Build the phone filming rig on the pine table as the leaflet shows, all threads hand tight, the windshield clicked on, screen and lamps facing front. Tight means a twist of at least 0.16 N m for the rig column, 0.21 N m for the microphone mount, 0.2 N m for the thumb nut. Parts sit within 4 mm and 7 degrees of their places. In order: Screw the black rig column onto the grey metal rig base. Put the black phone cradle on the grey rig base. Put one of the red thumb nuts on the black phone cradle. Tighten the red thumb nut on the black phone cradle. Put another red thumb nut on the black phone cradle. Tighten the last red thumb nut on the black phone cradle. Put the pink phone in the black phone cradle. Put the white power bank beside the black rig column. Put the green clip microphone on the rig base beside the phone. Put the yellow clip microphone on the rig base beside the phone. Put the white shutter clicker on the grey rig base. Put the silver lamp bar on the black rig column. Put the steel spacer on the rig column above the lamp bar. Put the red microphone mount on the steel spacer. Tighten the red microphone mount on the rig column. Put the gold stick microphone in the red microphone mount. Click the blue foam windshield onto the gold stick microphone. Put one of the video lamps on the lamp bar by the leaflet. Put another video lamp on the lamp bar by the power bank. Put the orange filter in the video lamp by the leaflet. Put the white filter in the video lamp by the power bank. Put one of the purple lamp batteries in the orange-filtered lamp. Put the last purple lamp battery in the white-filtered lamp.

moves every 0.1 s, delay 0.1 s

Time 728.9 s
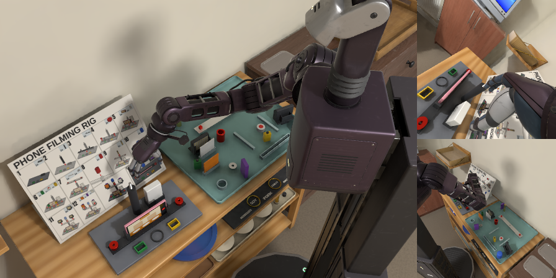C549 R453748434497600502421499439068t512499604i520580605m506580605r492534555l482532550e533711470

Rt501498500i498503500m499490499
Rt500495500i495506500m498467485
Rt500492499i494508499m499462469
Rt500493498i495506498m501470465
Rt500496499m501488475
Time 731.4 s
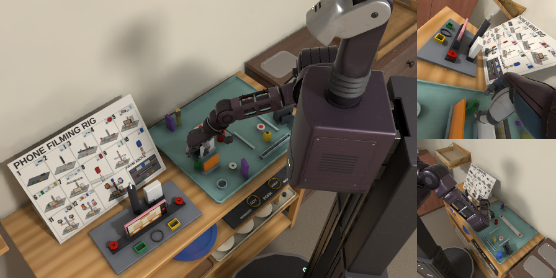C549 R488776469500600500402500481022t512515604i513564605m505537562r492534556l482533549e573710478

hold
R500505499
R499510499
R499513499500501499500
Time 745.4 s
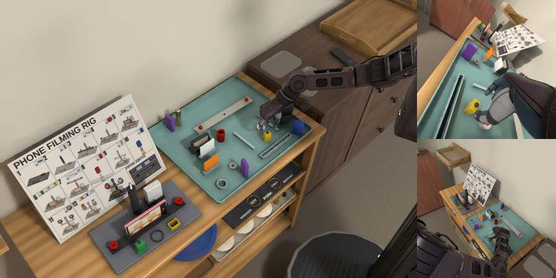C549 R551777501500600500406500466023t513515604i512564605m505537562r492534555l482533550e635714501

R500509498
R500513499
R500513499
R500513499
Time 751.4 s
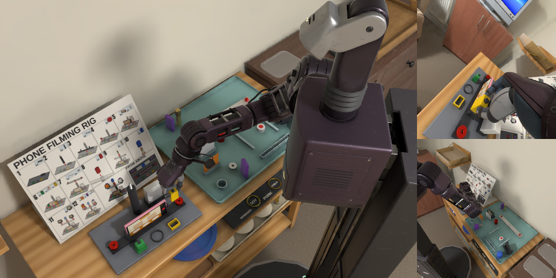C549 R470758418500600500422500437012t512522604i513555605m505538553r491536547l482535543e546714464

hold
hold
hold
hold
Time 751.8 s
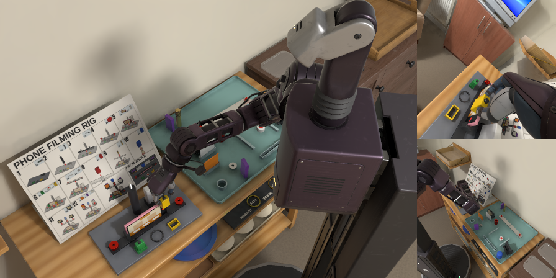C549 R465758414500600500423500436012t512522604i513555605m505538553r491536547l482535543e541714461

hold
hold
hold
hold
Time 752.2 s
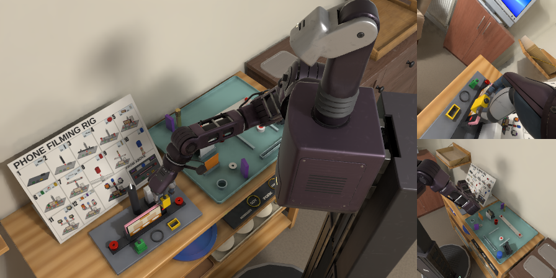C549 R466758414500600500423500436012t512522604i513555605m505538553r491536547l482535543e541714461

R502502499
R507513495500501500500
R512527491500502501500
R512538491
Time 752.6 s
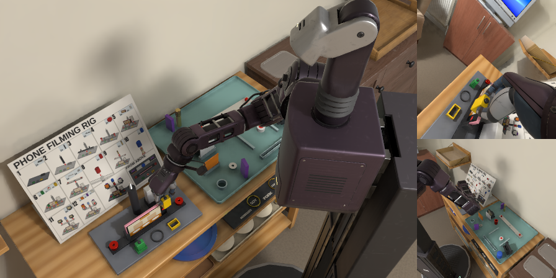C549 R467759413500600500423500436012t512522604i513555605m505538553r491536547l482535543e542714461

R509542494500502502500
R505537497500502501500
R502527498
R500514499
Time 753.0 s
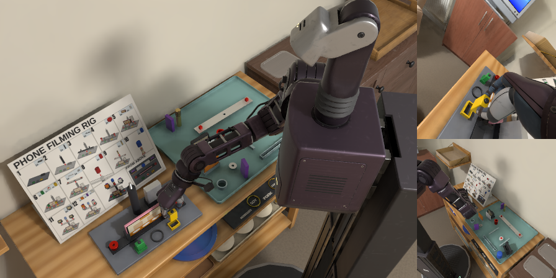C549 R470775411498600500421499438012t512522604i513555605m505538553r491536547l482535543e546718456

hold
hold
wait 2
R500500499
R500501499500500501500
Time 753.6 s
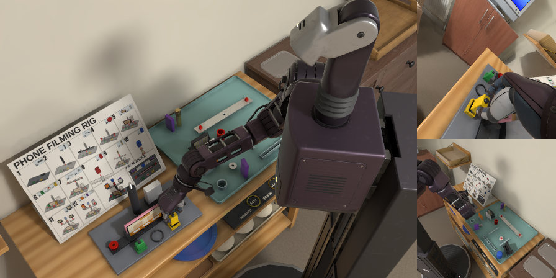C549 R470778411498600500421499439012t512522604i513555605m505538553r491536547l482535543e546719455

R499502499
R499503500
R499504499
R500505499
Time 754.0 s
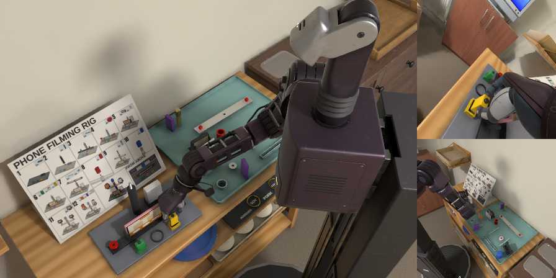C549 R470779411497600500421498439012t512522604i513555605m505538553r491536547l482535543e546719454

R500505499
R500505500
R500506499
R500506499
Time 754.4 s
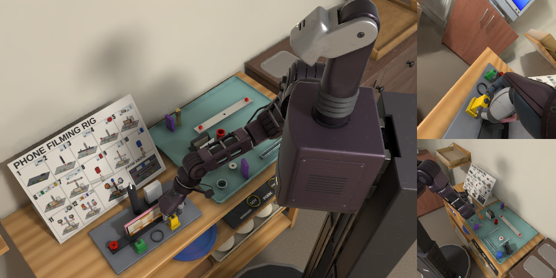C549 R470781411497600500421498439012t512522604i513555605m505538553r491536547l482535543e546719454

R500506499
R500505499
R500505499
R500503499
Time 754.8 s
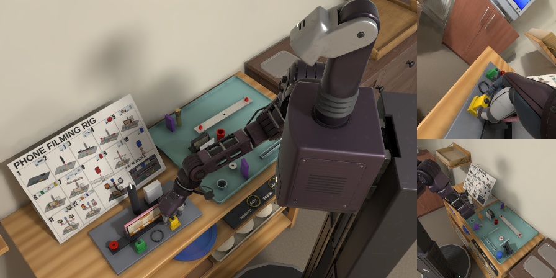C549 R470783411497600500421498439012t512522604i513555605m505538553r491536547l482535543e546719453

R500500499
hold
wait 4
Rt503516495
R501500499t501508498i501492498
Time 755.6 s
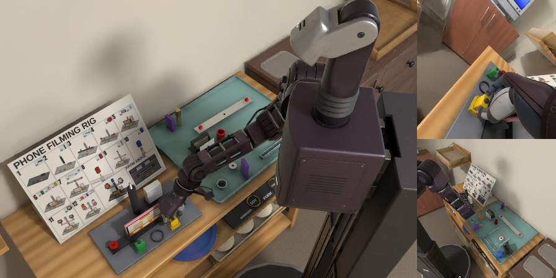C549 R470784411497600500421498439012t512522604i513555605m505538553r491536547l482535543e545719453

Rt500499500i500501500
Rt500498500i500503500
Rt500496500i500504500
Rt500493500i500508500m500499503r500500501l500500501
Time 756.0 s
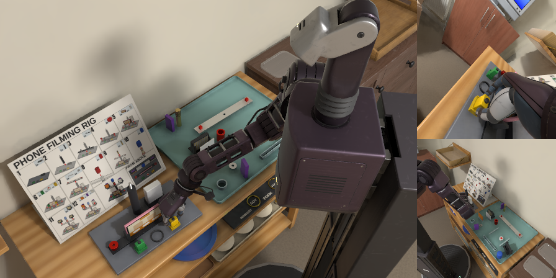C549 R470784411497600500421498439015t512520604i513558605m505538553r491536547l482535543e546719453

Rt500494500i500506500m500499506r500499503l500499503
Rt500497500m500499506r500498506l501498505
Rm500500505l500499503
R500497499m500500504
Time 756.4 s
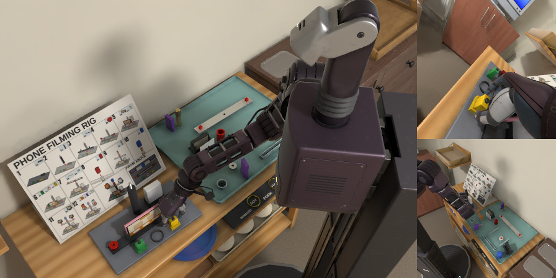C549 R470784411497600500421498439023t512515604i513564605m505537559r491534551l482533546e546719453

R500493499r500500502l500500501
R500486500
R500479500r500500502l501500501
R500481500l501500501
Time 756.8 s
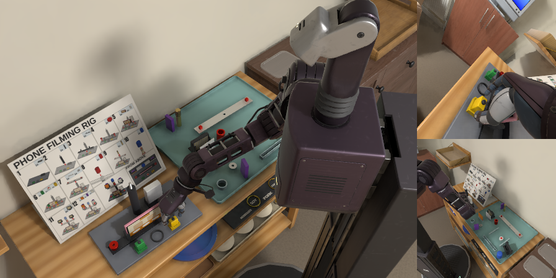C549 R470780411497600500421498439023t512515604i513564605m505537562r491534554l482533548e546719454

R500490499r500500502l500500501
Rl500500501
Rl500500501
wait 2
Rt500497501i501504501m500500505
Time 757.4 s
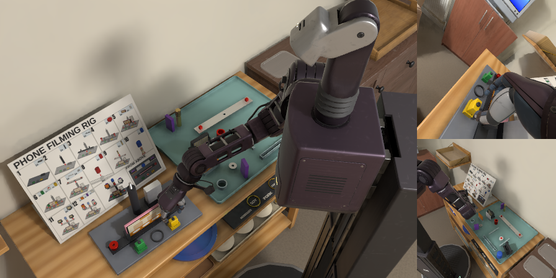C549 R470776411497600500421498439023t512515604i513564605m505537562r491534556l482533549e547718455

Rt500489502i503513501m499503520
Rt500481501i505519500m499521537
Rt500479498i505517498m500548536l501500501
Ri505512497m501549521
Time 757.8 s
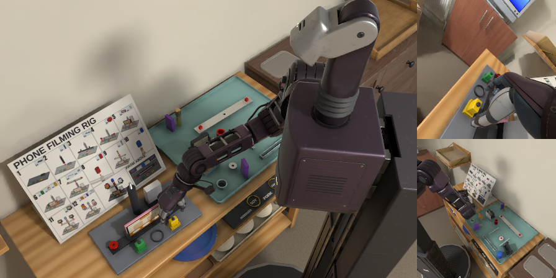C549 R470776411497600500421498439051t512500606i516580606m504546593r491534556l482533549e547718455

Ri503507498m501530505
Rm501513499
Rm500505500
hold
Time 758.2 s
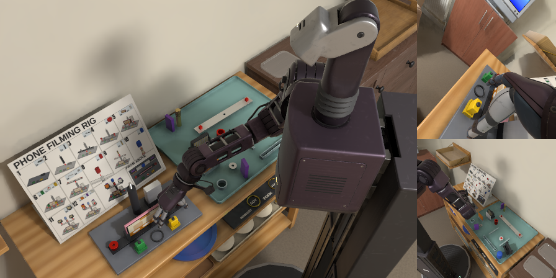C549 R470776411497600500421498439081t512490603i520589604m505588605r491534556l482533550e547718455

hold
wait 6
R501482502500507500500t500516501i500483501m500488500
R503465507499514500500
R507458517499519500500t500514501i500486501m500488500
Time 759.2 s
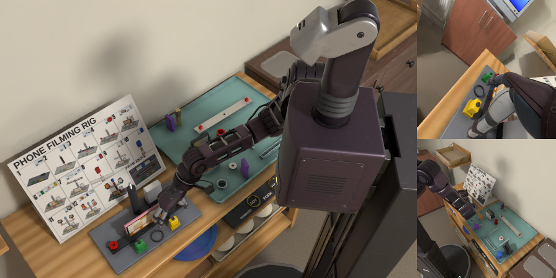C549 R470776411497600500421498439081t512490603i520589604m505590605r491534556l482533550e547718455

R512462528500521500500t500510500i500494500m500488500
R516472538500521499500i500494500m500489500
R518482545500521499500m500495500
R519491548500521499500i500499500
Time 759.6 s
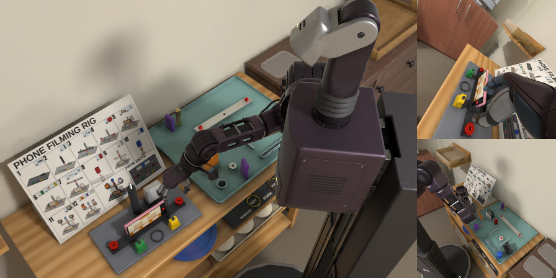C549 R474759421497600499407497464048t512510605i520570605m505571605r491534556l482533550e557717459

R519497549501521500500t501506499i500498500m500498499r500500499l500500499
R520502549501522500500t500499500i500499500m500499500l500499500
R521504548500521500500t500504500i500496500m500497500l500500499
R523506547500521499500t500498500i500500501m500499500l500500501
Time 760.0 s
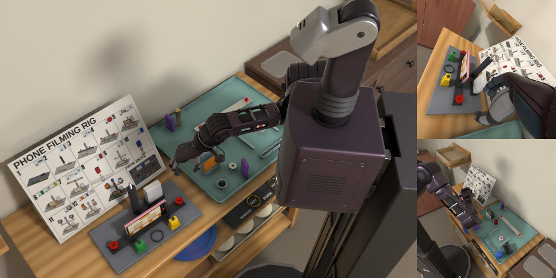C549 R482757441497600500400497493041t513514604i520567605m505568605r491534555l482533550e570712463

R524506548500521499500i500501500e528493494
R525507546501521499500e527495490
R528507545501522500500e526495489
R530507542500521500500e524495490
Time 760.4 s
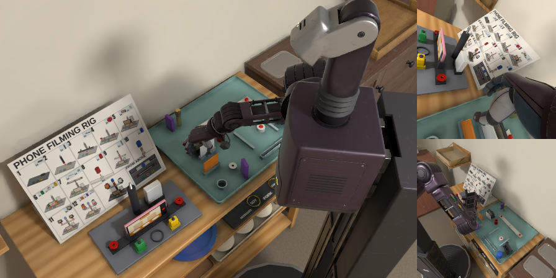C549 R491759460498600500402498521042t513512604i520567605m505567605r491534555l482533550e581708461

R532506542500521499500e523495488
R533507540500521499500e520496487
R535507539501522499500
R537507537501522499500
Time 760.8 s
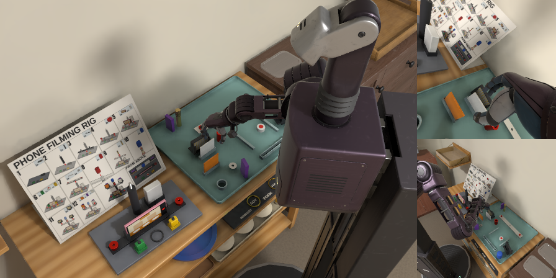C549 R504762477498600500412499548043t513512604i520567605m505567605r491534555l482533550e591706457

R539506535500521499500
R539506533500521500500
R540507532500521500500
R541508532500521499500
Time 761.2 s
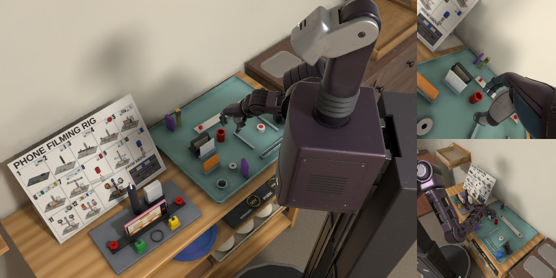C549 R519764492499600500430499571043t513512604i520567605m505567605r491534555l482533550e597705451

R541510532500521499500
R540513531501521499500
R539517529501521499500
R534524526500521499500
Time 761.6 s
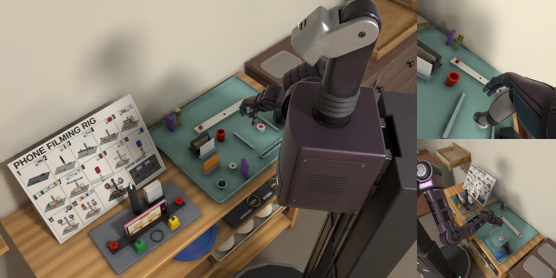C549 R533767503499600500450500587043t513512604i520567605m505567605r491534555l482533550e600706447

R526529521500519499500
R515530512500514499500
R505525504501507500500
R500515500
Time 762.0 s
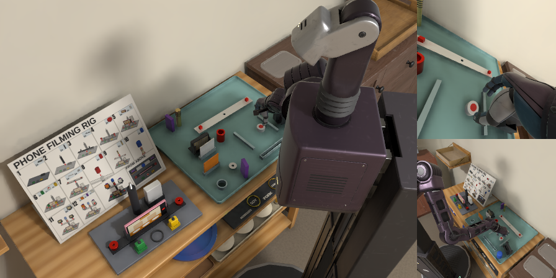C549 R547779514500600499477500597043t513512604i520567605m505567605r491534555l482533550e595711444

hold
R498501499500500499500
hold
hold
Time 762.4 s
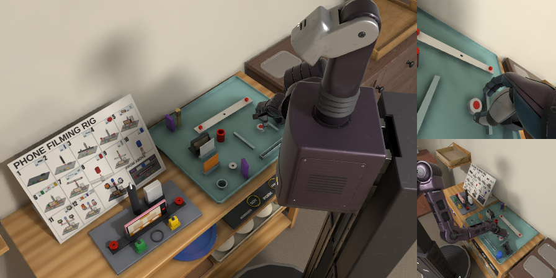C549 R547783514499600500479500598043t513512604i520567605m505567605r491534555l482533550e592713443

R499499499
R499501499
R499505499
R499511499
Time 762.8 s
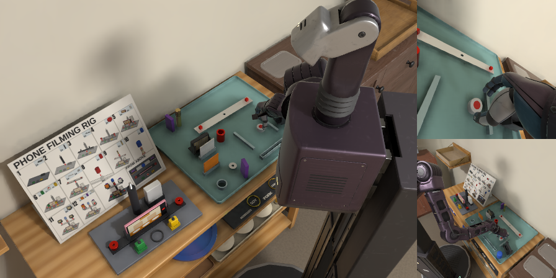C549 R547783514500600500479500598043t513512604i520567605m505567605r491534555l482533550e592713443

R499516499
R499516499
R499511499
R499506499
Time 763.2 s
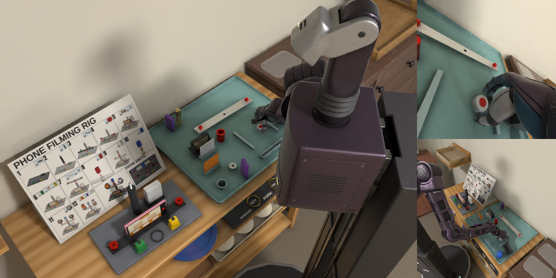C549 R547789514500600500479500598043t513512604i520567605m505567605r491534555l482533550e589715443

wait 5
R499499500
hold
hold
hold
Rt500505500i500495500m500496500
hold
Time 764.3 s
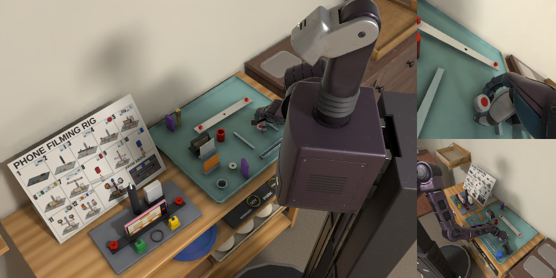C549 R547790514500600500479500598043t513512604i520567605m505567605r491534555l482533550e588715443

Rt500505500i500495500m500496500
Rt500504500i500495500m500496500
Rt500504500i500495500m500496500
Ri500495500m500496500
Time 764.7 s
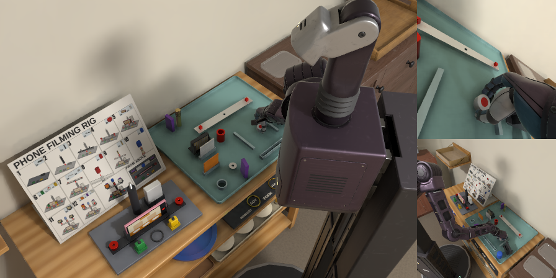C549 R547790514500600500479500598032t513517604i520561605m505562605r491534555l482533550e588715443

Rt500504500i500495500m500496500
Rt500499500i499500500m500496500
Rt500502500i500498500m500499500
Rt501510498i499495499m500497499r500500499l500500498
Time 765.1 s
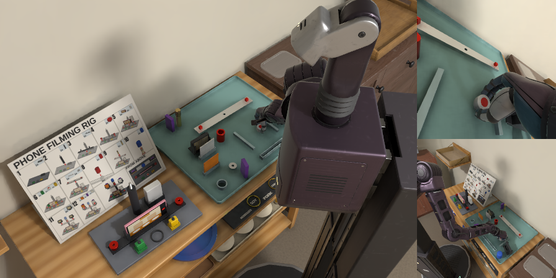C549 R547790514500600500479500598027t513518605i520558606m505558605r491534555l482533550e588715443

Rt501517496i499492498m500495498r500500497
Rt501513497i499494498m500496498l501500498
R499498500t501514497i499492498m500494498l501501498
R499495500r500500498
R499490499r500500498l500500498
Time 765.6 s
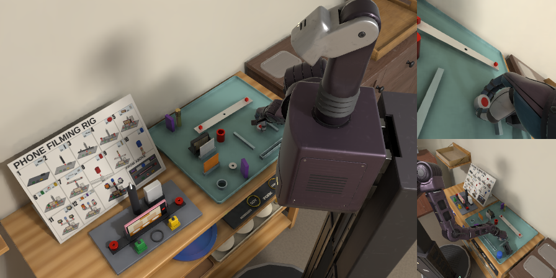C549 R547790514500600500479500598025t513520604i520557605m505558605r491534553l482533548e588715443

R499485499m500493498r500500498l500500498e510493502
R499485499t501515496r500500498
Ri499492498r500501498l500501498
R499497499r500501498
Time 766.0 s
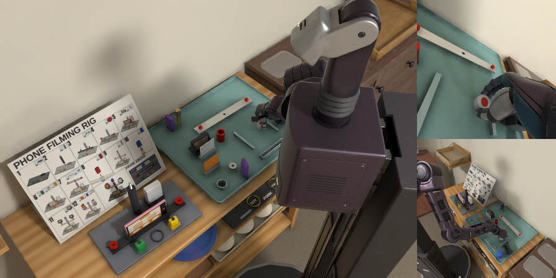C549 R547785514500600500479500598024t513520604i520557605m505558605r492534550l482534546e591713444

Rt501516496i499491498r500501498l500501498
hold
R498498498500499500500m500492498r500501499
R495488494500493500500t502517495m500492497
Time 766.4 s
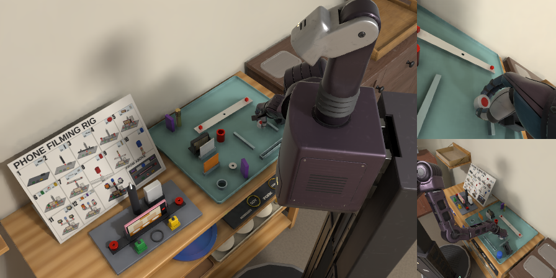C549 R547784514500600500479500598024t512520604i520557606m505558605r492535548l482535544e592713444

R490477488500486500500r500501499
R484475480500481500500i498490497
R479479474500479501500t502518495m500492497
R477484471500479501500
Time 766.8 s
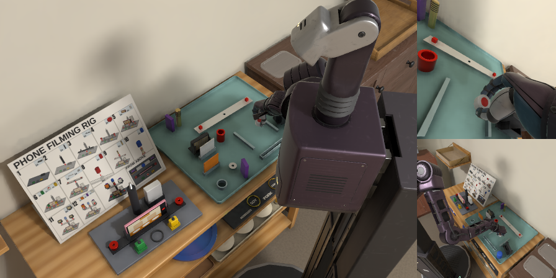C549 R543777510500600500464500593024t513520604i520557606m505558605r492536547l482535543e598708445

R476487470500480500500
R475490469500480500500
R474491468500479500500
R474492469500479501500
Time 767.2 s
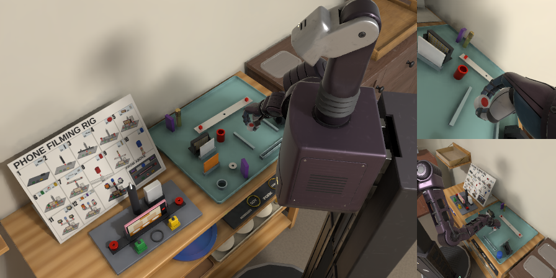C549 R535772498500600500440500580024t513520604i520556605m505557605r492536547l482535543e602703447

R474493468499479501500
R474495469499479500500
R474495468500479500500
R474495468500480500500
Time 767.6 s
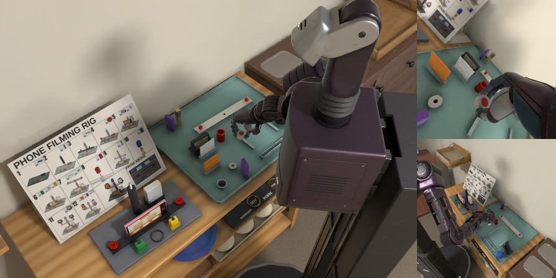C549 R525769486499600500419499559024t513520604i520556605m505557605r492536547l482535543e602700452

R475495468500480500500
R474496468500480500500
R474496469500480500500
R475496469499479500500
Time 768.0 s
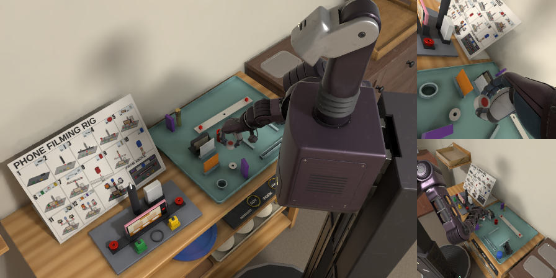C549 R515768473499600501406499534024t513520604i520556605m505558605r492536547l482535543e599699458

R474495468499479500500
R475496469499480501500
R474496469500480501500
R474496468500479500500
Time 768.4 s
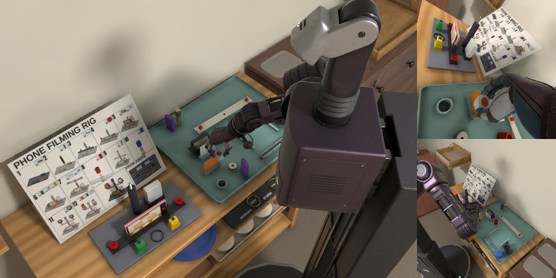C549 R505766461499600500400499507024t513520604i520556605m505557605r492536547l482535543e591698466

R474495468500479500500
R475495469500480500500
R475495469499480500500
R475495468499480500500
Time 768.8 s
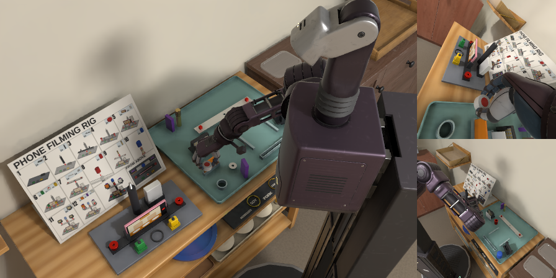C549 R495765449499600500402499479024t513520604i520556605m505557605r492536547l482535543e578699473

R474495468500479500500
R474496468500479500500
R474496468499479500500
R474496468499480501500
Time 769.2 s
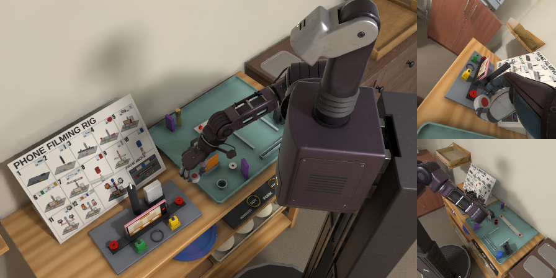C549 R486763437499600500412499452024t513520604i520556605m505557605r492536547l482535543e563701476

R474496468499480501500
R475498468500480500500
R475500468500479500500
R475502467500479500500
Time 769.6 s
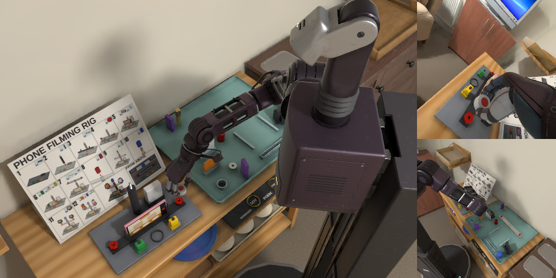C549 R476762424499600499428499430024t513520604i520556605m505557605r492536547l482535543e548705473

R475505468500480500500
R476509470500480500500
R477514471500480501500
R480520473500480501500
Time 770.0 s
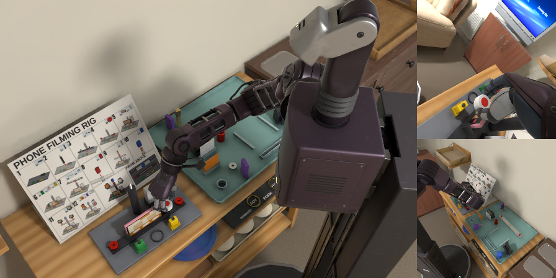C549 R466764412499600499451499413024t513520604i520556605m505557605r492536547l482535543e532708465

R483525476500480501500
R488531483500480500500
R492534489500481500500
R496531495500486500500
